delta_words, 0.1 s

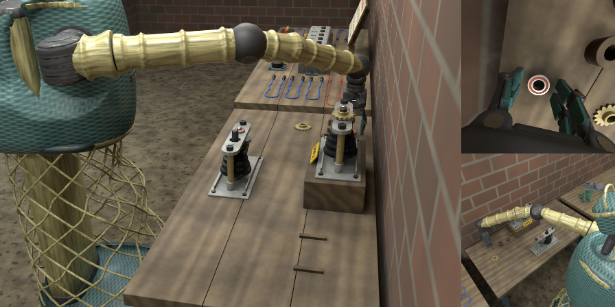R 422 758 1713, -1 100 1, -97 -1 23, 61. Base. Camera 784, -1 44 90, 100 3 0

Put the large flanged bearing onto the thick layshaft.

R right 0 close 37 B500500500
